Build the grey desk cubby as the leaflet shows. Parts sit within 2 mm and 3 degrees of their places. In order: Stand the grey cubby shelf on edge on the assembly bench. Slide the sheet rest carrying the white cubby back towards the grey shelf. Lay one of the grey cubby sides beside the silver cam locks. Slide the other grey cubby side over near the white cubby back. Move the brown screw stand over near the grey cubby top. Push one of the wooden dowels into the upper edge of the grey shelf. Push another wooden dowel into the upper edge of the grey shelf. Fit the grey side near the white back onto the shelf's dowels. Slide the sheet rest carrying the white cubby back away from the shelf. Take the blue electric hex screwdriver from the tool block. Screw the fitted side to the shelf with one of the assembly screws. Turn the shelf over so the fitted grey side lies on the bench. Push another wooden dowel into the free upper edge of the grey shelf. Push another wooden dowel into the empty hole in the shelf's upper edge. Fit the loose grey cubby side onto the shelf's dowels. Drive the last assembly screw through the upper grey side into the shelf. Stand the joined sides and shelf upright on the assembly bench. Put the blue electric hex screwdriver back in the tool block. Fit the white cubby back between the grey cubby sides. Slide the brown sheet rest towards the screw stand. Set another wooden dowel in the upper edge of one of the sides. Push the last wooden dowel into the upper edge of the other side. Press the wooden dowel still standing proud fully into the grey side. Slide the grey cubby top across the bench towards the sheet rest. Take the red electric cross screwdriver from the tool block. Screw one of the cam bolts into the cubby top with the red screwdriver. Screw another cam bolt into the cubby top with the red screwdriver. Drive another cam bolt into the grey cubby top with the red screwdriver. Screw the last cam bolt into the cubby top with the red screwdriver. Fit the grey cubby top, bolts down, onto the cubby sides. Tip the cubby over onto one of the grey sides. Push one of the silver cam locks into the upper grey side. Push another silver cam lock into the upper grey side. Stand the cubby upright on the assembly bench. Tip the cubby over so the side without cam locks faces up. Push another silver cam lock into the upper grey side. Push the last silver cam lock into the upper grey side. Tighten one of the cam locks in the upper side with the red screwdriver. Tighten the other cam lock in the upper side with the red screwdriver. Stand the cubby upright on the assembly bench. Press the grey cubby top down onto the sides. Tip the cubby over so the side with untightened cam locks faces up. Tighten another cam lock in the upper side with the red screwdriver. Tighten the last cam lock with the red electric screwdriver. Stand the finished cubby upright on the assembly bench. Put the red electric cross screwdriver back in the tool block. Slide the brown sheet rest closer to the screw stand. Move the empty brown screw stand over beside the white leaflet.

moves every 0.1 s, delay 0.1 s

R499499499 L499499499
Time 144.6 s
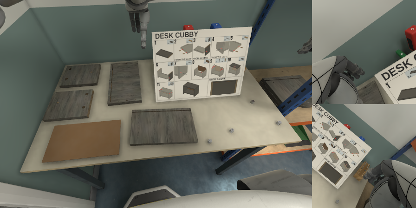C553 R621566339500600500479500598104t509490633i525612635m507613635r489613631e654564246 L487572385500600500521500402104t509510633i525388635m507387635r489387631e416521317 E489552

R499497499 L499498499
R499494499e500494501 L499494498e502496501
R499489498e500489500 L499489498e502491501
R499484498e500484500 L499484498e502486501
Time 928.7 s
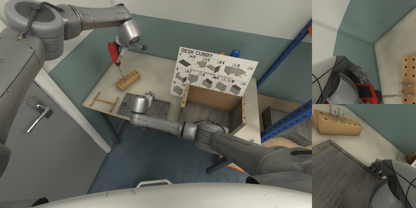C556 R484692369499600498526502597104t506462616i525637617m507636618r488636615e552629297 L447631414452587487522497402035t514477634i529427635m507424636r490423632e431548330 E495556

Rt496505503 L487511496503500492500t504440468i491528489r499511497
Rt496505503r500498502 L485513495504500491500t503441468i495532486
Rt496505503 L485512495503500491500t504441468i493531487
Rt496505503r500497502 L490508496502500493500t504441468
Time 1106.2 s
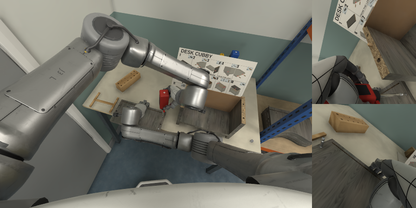C556 R475693354499600497528503596104t506462616i525637617m507636618r489635616e547633290 L512651351448585499496496400036t514476634i523423636m507425635r489427631e468553327 E495556

Rt497506503 L499489498t507449476i496531488
Rt497505503 Lt507449477
Rt497505503 Lt507449477
Rt497505503 L500499499t507450477
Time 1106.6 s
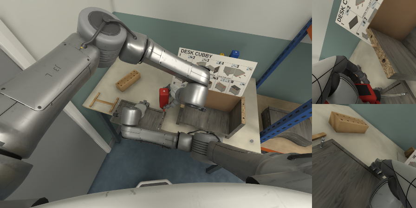C556 R475693354499600497528503596104t506463616i525637617m507637618r489635616e547634290 L512648351449586498496496400036t514476634i527424636m507425635r489426631e467551328 E495556

Rt497505503 Lt507450477m499513495
Rt497505503 Lt507450477r500508498
Rt497505503 Lt507450477
R500501498t498502502i500499501m500499501r500499501 L499488499t507450477
R500500498t500499500i500501500m500501500r500501500 L499473499t507450477
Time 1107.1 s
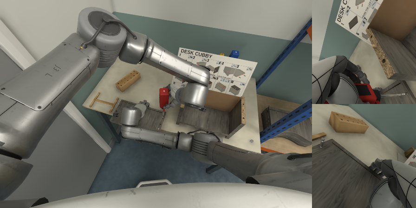C556 R475693354499600497528503596104t506463616i525637617m507636618r489635616e547634290 L512648350449586498496495400036t514476634i527424636m507425635r489426631e467551327 E495556

R499498498i500501499m500501499r500501499 L495461507501504500500t508450477
R499495497t500500499e501497503 L488457517501509499500t508450477
R499485498i500501498m500501498r500501498e503496505 L481458527501513498500t508450477
R500473498t500499499i500502498m500502498r500502498e504496506 L476461533501515498500t508450477
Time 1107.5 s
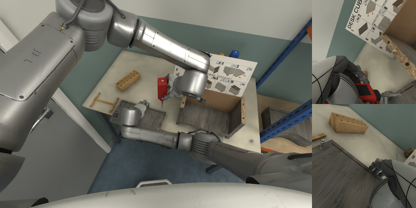C556 R475692353499600498528502596104t506462615i525638616m507638617r489636615e547634290 L509633356450586504487497401036t514476634i527424636m506425635r489426632e461540329 E495556

R503466491i500504496m500505495r500505495e508500502 L475464534501516498500t508450477
R509466480r500506495 L475465535502516498500t508450477
R514473471 L478468531502515498500t508450477
R516481468r500502498 L481471527501513498500t508450477
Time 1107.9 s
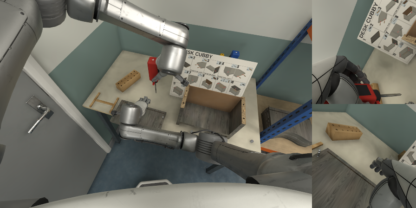C556 R478679348499600499528502596104t506461615i525642612m507642612r489642610e552634289 L499619370454587516465499406036t514476634i527424636m506425635r489426632e444526329 E495556

R514488472 L485476522501510498500t508450477
R511492478 L488482517501508498500t508450477
R507495486e507502497 L492489510501505499500t508450477
R503498493 Lt508450477
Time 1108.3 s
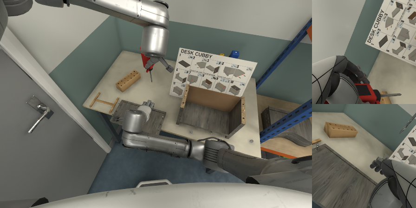C556 R483674338499600499528501596104t506461615i525642612m507643612r489643608e558637284 L493611380459588523452501412036t514476634i527424636m506425635r489426632e431520327 E495556

Lt509450477i495531488
Lt509450477
Lt509450477
Lt509450477
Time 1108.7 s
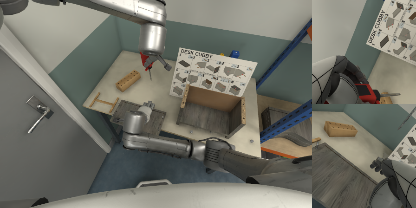C556 R484674337499600498528502596104t506461615i525643612m507643612r489643608e559637283 L493610380460588524452502412036t514476634i524424636m506425635r488427631e429519326 E495556

Lt509450477r501508498
L501499498t509450477i498531489
R500499499 Lt509450477
Lt509450477
Lt509450477
Lt509450477
Lt508450477
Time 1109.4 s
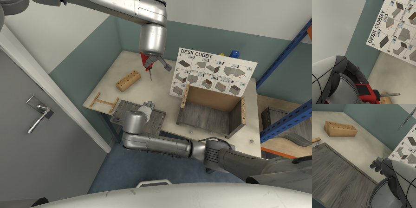C556 R483674337499600498528502596104t506461615i525642612m507643612r489643608e559637284 L493610380460588524452502412036t514476634i524424636m506425635r489427632e430519326 E495556

Rt500503503i500496505m500498502 Lt508450477
Rt501511510i500488514m500491510r500495505 Lt508450477m500513496
Rt502521515i500476520m500485515r500485514 Lt508450477
Rt503524514i500475517m500476519r500476519 Lt508450477
Rt502519509i500481510m500482513r500476517 Lt508450477
